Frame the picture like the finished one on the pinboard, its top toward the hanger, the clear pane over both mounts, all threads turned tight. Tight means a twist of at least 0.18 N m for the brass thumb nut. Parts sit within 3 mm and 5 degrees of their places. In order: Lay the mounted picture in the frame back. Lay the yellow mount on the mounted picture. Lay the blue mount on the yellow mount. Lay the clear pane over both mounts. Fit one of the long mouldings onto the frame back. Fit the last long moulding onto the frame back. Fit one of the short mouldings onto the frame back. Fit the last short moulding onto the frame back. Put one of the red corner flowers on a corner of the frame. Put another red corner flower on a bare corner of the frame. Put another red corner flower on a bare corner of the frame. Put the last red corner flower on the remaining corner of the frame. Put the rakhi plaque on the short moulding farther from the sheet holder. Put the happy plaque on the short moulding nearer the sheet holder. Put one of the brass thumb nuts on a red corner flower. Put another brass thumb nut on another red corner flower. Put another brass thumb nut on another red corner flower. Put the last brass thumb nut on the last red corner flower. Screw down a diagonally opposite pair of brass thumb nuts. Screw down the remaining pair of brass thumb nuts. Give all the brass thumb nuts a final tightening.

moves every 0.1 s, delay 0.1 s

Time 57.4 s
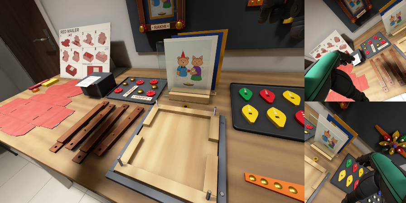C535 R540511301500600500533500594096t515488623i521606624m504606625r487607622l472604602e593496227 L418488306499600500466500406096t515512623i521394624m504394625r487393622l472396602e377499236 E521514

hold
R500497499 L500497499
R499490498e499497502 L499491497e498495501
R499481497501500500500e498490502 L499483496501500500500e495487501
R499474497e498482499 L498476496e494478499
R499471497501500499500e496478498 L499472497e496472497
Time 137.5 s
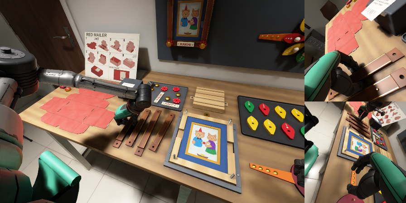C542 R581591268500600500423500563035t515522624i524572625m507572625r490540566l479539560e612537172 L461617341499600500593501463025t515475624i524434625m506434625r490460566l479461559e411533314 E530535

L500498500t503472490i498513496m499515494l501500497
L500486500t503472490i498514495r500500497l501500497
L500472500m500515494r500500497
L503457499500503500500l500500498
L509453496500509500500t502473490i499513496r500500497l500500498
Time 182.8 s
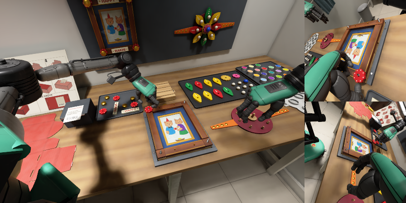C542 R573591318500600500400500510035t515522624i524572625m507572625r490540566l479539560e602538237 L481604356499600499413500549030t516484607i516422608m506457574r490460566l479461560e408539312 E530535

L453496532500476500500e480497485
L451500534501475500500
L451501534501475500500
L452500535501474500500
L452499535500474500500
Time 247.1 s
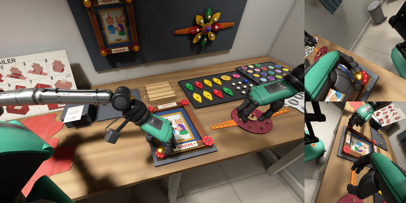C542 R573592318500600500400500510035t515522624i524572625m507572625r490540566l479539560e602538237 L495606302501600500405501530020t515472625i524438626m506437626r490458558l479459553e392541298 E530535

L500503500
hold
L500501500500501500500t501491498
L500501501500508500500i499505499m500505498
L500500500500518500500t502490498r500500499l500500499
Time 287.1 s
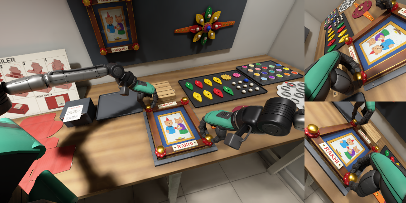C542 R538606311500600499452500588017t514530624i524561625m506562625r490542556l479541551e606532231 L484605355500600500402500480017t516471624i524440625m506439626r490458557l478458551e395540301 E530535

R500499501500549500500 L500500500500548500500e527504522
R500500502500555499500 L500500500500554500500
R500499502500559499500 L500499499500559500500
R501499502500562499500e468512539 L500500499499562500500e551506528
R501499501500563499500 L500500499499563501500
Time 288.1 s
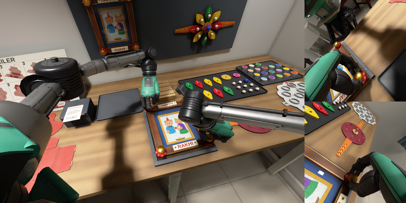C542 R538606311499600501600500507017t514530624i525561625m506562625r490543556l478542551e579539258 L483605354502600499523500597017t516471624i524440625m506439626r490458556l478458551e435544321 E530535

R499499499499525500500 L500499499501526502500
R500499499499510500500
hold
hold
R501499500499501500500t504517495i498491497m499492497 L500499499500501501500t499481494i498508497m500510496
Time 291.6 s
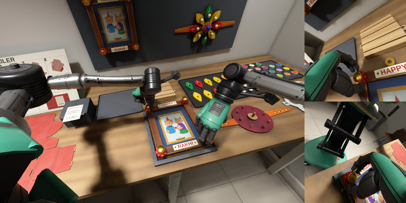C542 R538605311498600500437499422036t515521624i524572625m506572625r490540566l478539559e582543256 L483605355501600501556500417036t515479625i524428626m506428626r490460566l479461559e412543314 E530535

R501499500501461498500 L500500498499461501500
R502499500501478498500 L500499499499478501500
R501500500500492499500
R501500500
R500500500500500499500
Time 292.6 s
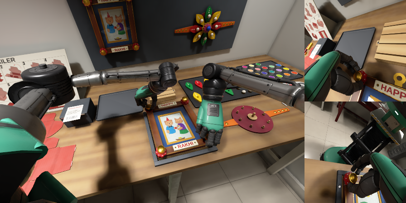C542 R538606311500600500476500403027t515526624i524568625m506567625r490540566l478539559e570541262 L483605355500600500586500449025t515474625i524434626m506434626r490460566l479461559e425547319 E530535

R500500500500503500500t500504500i500496500m500495500 L500499499500503500500i500507499m500506499
R500500500500503500500t500499500i500496500m500495500 L500500500500503500500i500502499m500504499
R500500500500503500500i500496500m500499500 L500500500500503500500t500488497i499506498m500504498r500500499
R500500499501503500500t500503499i500499500m500498499 L500500499500503500500t501477493i498510496m499508496r500500497l500500498
R501500500501503500500t501515497i499495499m500493497r500500499l501500499 L500499499500503500500t502469489i497515495m499513494
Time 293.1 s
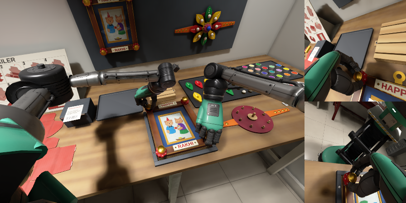C542 R538606311500600500471500404022t515526624i524564625m506563626r490540566l478539559e572542262 L483605355500600500583500444019t516472624i524438626m506438625r490460565l479461559e423547318 E530535

R501500500500504500500t502525493i498491497m499489495r500500497l501500497 L500499500500504500500r500500497l501500497
R500500500500515500500t503524492i498489496m499488494 L500499500500515500500i498516494r500500497
R500500499500529500500t504525491i498487496m499486494r500500497l501500497e520501490 L500499500500529500500i498516494r500500497l501499497
R500500499501545500500i499488496r500500497l501500498 L500499499500545500500r500500497
R500500500500556500500t504526490i499487495l500500498e544500472 L500499500500556500500
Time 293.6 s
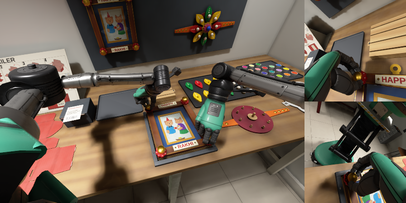C542 R538606311501600500446500416017t514530624i523563625m505561625r490540562l479539556e576542259 L483605355500600500564500423018t516472624i524440625m506439625r490460561l479461555e419546317 E530535

R500500500500562501500r500500497l500500498 L500499499500562500500i497514495r500499497l500500498
R500500500501564501500e548495459 L500500499500563499500e452488470
R500499500501561501500r500501497l500501498 L500500499500561499500
R500499499501558501500e534484462 L500499499500558499500r499499499l500499498
R499500500501553501500 L500500499500554499500
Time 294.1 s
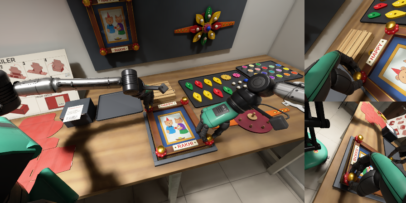C542 R538606312501600500400501504017t514530624i525563625m505561625r491541558l479540553e597541243 L484605355499600500467499406018t516471624i524439626m506438625r491459558l479460553e398541305 E530535

R499499500501548501500r499501499l500501499e516470477 L499500499500548499500
R499499500501543501500e505459488 L499500500500543499500r500499499l500499499
R499499500501537500500 L500500500500537499500
R499499500500532500500i497488496r500501499l500501499 L500500500500532499500
R499499500500530501500e494478501 L500500500499530499500
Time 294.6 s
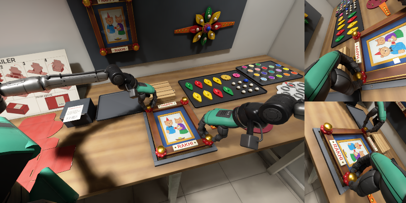C542 R538606312501600500430501571017t514530624i525563625m505561625r490542557l478541552e603525234 L484606355499600500411499454018t515471624i524439626m506438625r490458556l478459551e393540300 E530535

R499500500500530501500e502503498 L500499500499531499500
R499500500500532500500e507521497 L500499500500532500500
R499500500500541500500e506533501 L500500500501541500500
R500500500500553500500 L500500499500551500500
R500500501501561500500 L500500499500560500500
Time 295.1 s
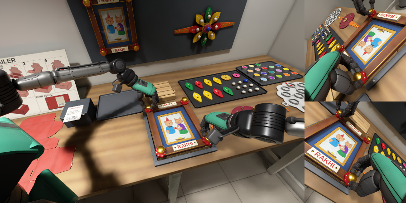C542 R538606311500600500481500598017t514530624i524563625m505561625r490542556l478542551e603526234 L484605355500600500401500513018t515471624i524439626m506438625r490458556l478458551e398541305 E530535

R500500501501564499500e473515536 L500500499500563500500e549505530
R501499501500564499500 L500500499500564500500
R501499501500565500500e459509541 L500499499500564501500
R501500500500564500500t506526490 L501500499500564501500e554501519
R500499500500564499500 L501500499500563501500
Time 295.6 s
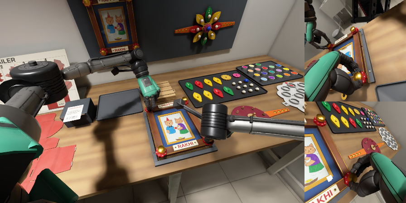C542 R538606311499600501578500563017t513530624i523563625m505561625r490542556l478542551e591534249 L483605354501600500463500593017t516472625i524440625m506439625r490458556l478458551e421544318 E530535

R500499499499559499500e462514525 L501499499500558501500
R500500499499552500500e466498520 L501499499500552501500
R500499499499535500500e476489513 L501499499500536501500
R500499499499517500500
R501499499499505500500 L501499498501504501500
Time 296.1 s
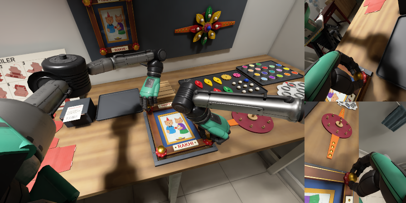C542 R538606311500600501599500487017t515530624i523563625m505561625r490542556l478542551e575536260 L483605354501600499543501590017t517472625i524440625m506439625r490458556l478458551e438543322 E530535

Lt499471489r500499500
hold
R501499500t503518494i499491497m500492496 L501499499t499480494i498509497m500508497
R502499501499502500500t501504499i500498499m500498499 L501500499501502501500t500495499i500502499m500502499r500501500
Rt500499500i500501500m500501500 L501500500t500501500i500499500m500499500
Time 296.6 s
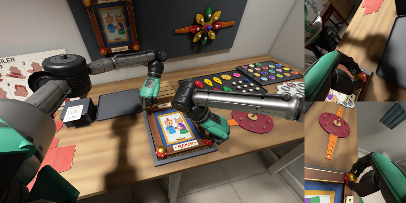C542 R538606311500600501599500485017t515529624i524563625m505561625r490542556l478542551e574536260 L483605354501600499544500590018t517472625i524440626m506439625r490457556l478458551e438543322 E530535

R502499501t500499500i500502500m500501500 Lt500501500i500499500m500499500
R501499501499495500500t501499500i500503500m500502500 L500500500500494501500t500501500i500498500m500498500
R501500500499482500500t501499500i500503500m500503500 L500500500500482500500t500502500i500498500m500498500
R500500500500468500500t502495500i500507501m500509500r500499502l500499501 L500500500500468500500t499505499i500492499m500493499r500501502l500501501e487501498
R500500500500454500500t501495500m501509500r500497503l501497503e524481486 L500500500501454500500t498506500i500491500m500492500r500501506l500501503
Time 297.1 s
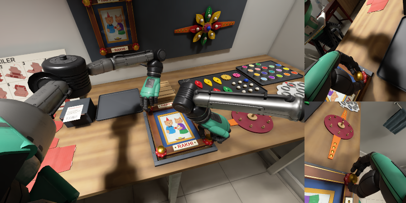C542 R539606312500600500600500506027t515524624i524568625m505566625r490542557l478542551e577534259 L483605354500600499525501597027t517476625i524435626m506435625r490459557l478459551e436543321 E530535

R500499500499445500500m501506500r500498506l500499504 L500500500501445501500t498503500m500493500l501503504
R500499499499441500500t500499500i500501500r500499504l500499503e535480474 L499500500500440500500t498500500l501501506
R499499499500440500500r500500503l500501504 L500499500500440499500r500500502l500500504
R499499499500440500500r500500502e536486466 L500499500500440499500r500500502l500500503e448496479
R499500499500441500500r500500502 L500499500500440500500r500500502l500500502
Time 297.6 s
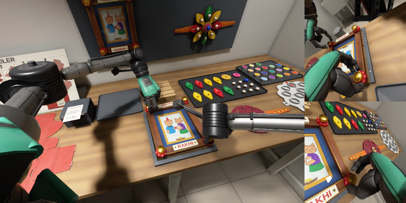C542 R539606312501600500558500581035t515521624i524571626m506572625r490540562l478540556e589526250 L484605354500600500441500581036t515479625i524428626m506428625r490459563l478460557e421544317 E530535

R500499500500441501500r500500502l500500501e527489466 L499499501500439500500r500500502
R501500500500443501500r500500502 L499500500501442499500r500500502l500500502
R501499500500451501500r500500502l500499501 L500499500501451499500
R500500500500460501500e500481493 L500500499501459499500
R500499501500466501500 L500500500501465499500
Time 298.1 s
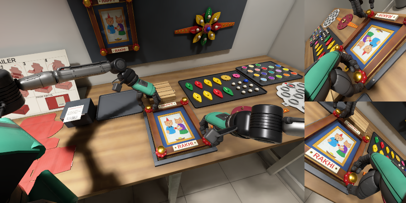C542 R538607312501600500469501595035t515521624i524571626m506572625r490540565l478540558e601522236 L484606355499600499400499500036t515479625i524428626m506428625r490459566l478461560e400541306 E530535

R501499503500470501500l501500501e498492500 L500500500501469499500
R500499502500471500500e508520497 L500499500500471500500
R500499501500469500500e515544494 L501499500500469500500
R501501499500466500500 L500500500500466500500
R501501499500462501500 L500500500500462500500
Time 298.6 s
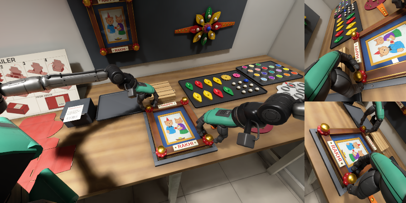C542 R538606312500600500425501566035t515521624i524571626m506572625r490540566l479540559e603524234 L484606355499600500415499448036t515479625i524428626m506428625r490459566l478461560e393540300 E530535

R500500499500457500500 L499499500500458500500
R499500499500452500500e484526522 L500500500500452500500
R499500500500446500500 L500500501500446500500
R500499500500442500500e466512537 L500499501501442500500e531504527
R500500499500440500500 L500500501501440500500
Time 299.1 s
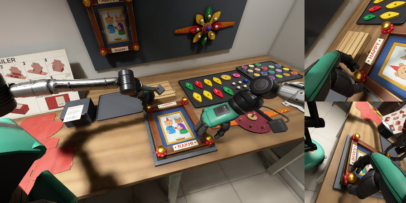C542 R538606312500600500400500492035t515521624i524571626m506572625r490540566l479540559e598541242 L483605355500600500478500402036t515479625i524428626m506428625r490459566l478461560e396541303 E530535

R500500500500440499500e454502538 L500499501500440501500
R500500500500441499500 L500500500499441501500
R501500500500444499500 L499499499499444501500e548508523
R501500499500450499500 L499500498499449501500
R501500500500460498500e471493514 L500500498499460501500
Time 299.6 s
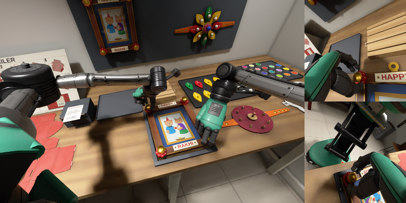C542 R538606311498600500452499412035t515521624i524571626m506572625r490540566l479540559e578543258 L483605355501600501570500428036t515479625i524428626m506428625r490459566l478461560e417544316 E530535

R501499500501477498500 L500500498499478501500
L500500499500492501500
hold
R501500500
hold
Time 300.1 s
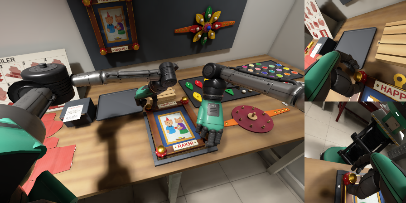C542 R538606311499600500478500402035t515521624i524571626m506572625r490540566l479540559e570541262 L483605355500600501587500451036t515479625i524428626m506428625r490459566l478461560e425546319 E530535

hold
R500500500500501499500t500504500i500495500m500496500 L500499500499502500500t500495500i500506500m500505500
R500500500500503499500t500505500i500494500m500495500 L500499500t500494500
Ri500494500m500495500 L500499500500503500500i499506500m500505500
R500500500500503500500t500504500i500494500m500495500 L500500500500503500500t500495500i499507500m500505500
R500500500500503500500t500504500i500494500m500495500 L500500500500503500500t500500499i500506500m500505500
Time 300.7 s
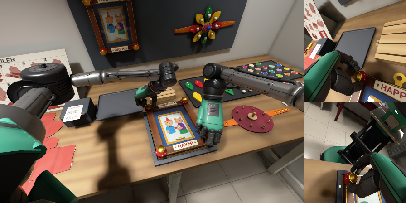C542 R538606311500600500475500403026t515525624i524566626m506567625r490540566l479540559e570541262 L483605355500600500586500448026t515474625i524434626m506433625r490459566l478461560e424546319 E530535

R500500500500504500500t500504500i500494500m500495500 L499500500500503500500t500501500i500507500m500505500
R500500500500503500500t500501500i500498499m500499500 L500500500500503500500i500501499m500505500
R500500500500503500500t501510498i499493498m500495498r500500499l500500499 L500499500500503500500t500494499i499504498m500502499l501500499
R500500500500503500500t502521493i498489495m500491495r500500497l500500497 L501500500500503500500t501482495i498509497m500505497r500500498l501500498
R500500500500505500500t503528489i497485494m500487494 L500500500500506500500t502474491i498514495m499510494r500500497l501500497
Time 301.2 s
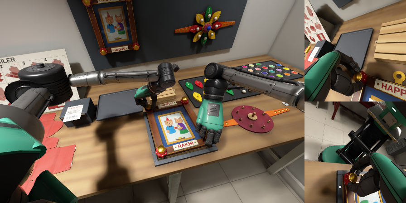C542 R538606311500600500470500405021t515527625i524563626m506563626r490540566l479540559e571541262 L483605355500600500583500444022t515474625i524438626m506438626r490459566l479461560e424546318 E530535

R500500500500517500500r500500497 L500499500500518500500t502480494i498512496m499509496
R499499500500532500500t503527490i497484495m499487495r500500497l501501498 L500499500500532500500t502482495r500500497l501500497e477491492
R499499500501548500500m499486494l501501498e538501478 L500499500500547500500m500507497r500500497
R499499500501558500500t503523492i497486496m499488495r500500497l501501498 L501499500500558499500l500500498
R499500500501563501500t503520493i497489496m499490496r500500497l500500498e550497463 L501499499500563499500r500500497l500500498
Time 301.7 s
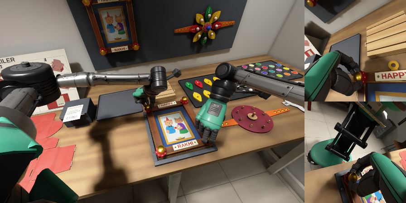C542 R538606311501600500428501431017t515529624i525561626m506563625r490540561l479541555e584543254 L483605355499600500545500411019t515472624i523439625m506439625r491460561l480461555e410543313 E530535

R499500501501564501500t503523492i497487495m499488495l500500498 L500499499500564499500t503478493i498513495m500509496l500500498
R500499501501560501500t503526491i497486495m499487495r500501498l500500498e540488460 L500499499500560499500t503476492i498515495m500510496r499499497l500499498
R500500501501556501500t503528489i497485494m500487494l500501498 L500500499500556499500t503473490i498516494m499511495l500499498
R500499502501551501500t503525491i498487495m500489495r500501499 L501500499500551499500
R500499502501547500500t503527490i498486495m500487494r499501499e512470482 L501499499500546499500t503474491r500499499l500499499
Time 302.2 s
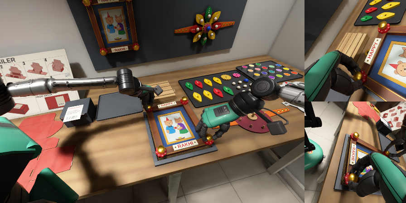C542 R538606311501600499401501517017t516529624i524561625m506562625r491540558l479541552e601539239 L483605355499600500455499411018t515471624i524438626m506439625r490459558l479460553e395540302 E530535

R500499502501542500500e501456493 L500499500500542499500l500499499
R501499502501537500500r499501499 L500500500500536499500
R501499501501532500500r500501499 L500500500500532500500r500499499l500499499
R501500501500530500500e494481501 L500500500500530500500
R501500501500530500500 L500499500500531500500
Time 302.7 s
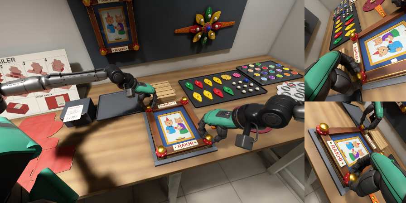C542 R538606311501600500435501576017t516529624i525560625m507562625r490542556l478542551e602520235 L484605355500600500408500460018t515471624i525439626m505439625r490458556l478459551e394540300 E530535

R502500500500534500500t502523492i497489496m499489495r500501499 L501499499500533500500
R502500500500541500500t501519494i497491497m499491496e497508507 L501500499500541500500
R502500501500549500500t502522492i497489496m499488495 L500500499500549500500
R502500501501556500500t502525491i497487495m499487494e484511525 L500500499500556500500e538506527
R502500501501561499500t503527490i498486495m499486494 L500500499500560500500
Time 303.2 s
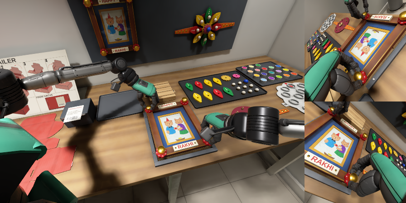C542 R538607312500600499493501600017t516530624i524561626m506563625r490543556l478542551e600523237 L484606355500600500403500524017t515471624i525439626m505440624r490458556l478458551e402542308 E530535

R502500500501564499500t502527490e466510538 L500499499500563500500
R502499499500565500500 L500499499500564501500
R502499499500564500500e461516533 L500499499500564501500i496517493e554499519
R502499498499563500500 L500499499500564501500
R502499498499558499500 L500499499500559501500
